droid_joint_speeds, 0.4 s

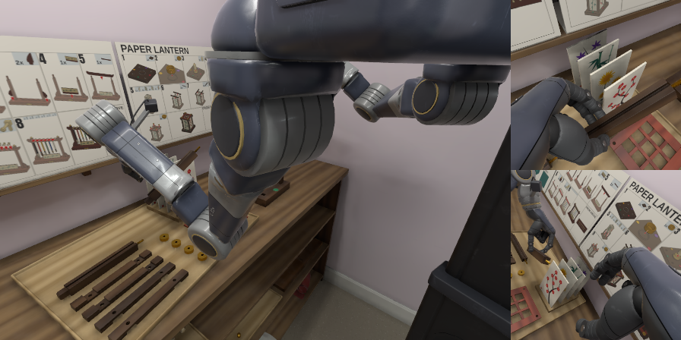R joints 29 81 -48 68 98 -82 -25, 568 -65 386, -5 32 -95, 43 86 27, 56, tips 15 12 125, 23 83 126, 6 82 125, -10 40 66, -21 39 60. L joints 0 36 30 94 19 -109 3, 518 231 188, -12 -58 -81, -97 -11 22, 17, tips 15 -31 124, 24 -63 125, 7 -63 125, -10 -43 56, -22 -42 51. Torso joints 576. Base. Camera -128 366 498, 76 -50 -41, -54 -84 3

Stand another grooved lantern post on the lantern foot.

[-0.05, -0.01, 0.09, 0.02, 0.12, -0.06, -0.08, 0.42, 0.000, 0.000, 0.000, 0.000, 0.000, 0.000, 0.000, 0.000, 0.000, 0.000, 0.000, 0.000, 0.000, 0.000, 0.000, -0.35, 0.11, 0.14, -0.21, 0.45, 0.02, 0.35, 0.97, 0.000, 0.000, 0.000, 0.000, 0.000, 0.000, 0.000, 0.000, 0.000, 0.000, 0.000, 0.000, 0.000, 0.000, 0.000, 0.000, 0.000, 0.000, 0.000]
